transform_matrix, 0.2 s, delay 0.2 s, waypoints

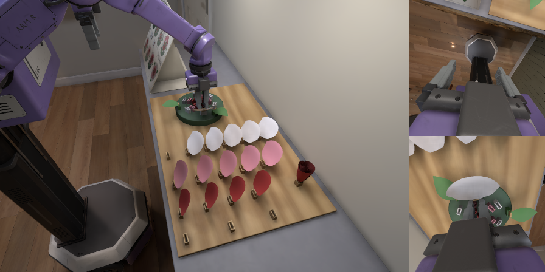R 568 -100 69, 0 -9 -100, -100 3 0, 13. L 270 107 257, 0 0 -100, 0 -100 0, 94. Base. Camera 387 -716 557, 21 68 -71, 95 -30 -1
right matrix: -0.033 -0.999 -0.005 0.568 -0.996 0.034 -0.088 -0.100 0.088 0.002 -0.996 0.069; gripper: 0.013
left matrix: 1.000 0.000 0.000 0.270 0.000 -1.000 0.000 0.107 0.000 0.000 -1.000 0.257; gripper: 0.094
base: 0.000 0.000 0.000

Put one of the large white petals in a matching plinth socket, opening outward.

right matrix: -0.032 -0.999 -0.003 0.568 -0.999 0.032 -0.034 -0.101 0.034 0.002 -0.999 0.063; gripper: 0.010
left matrix: 1.000 0.000 0.001 0.271 0.000 -1.000 0.000 0.107 0.001 0.000 -1.000 0.257
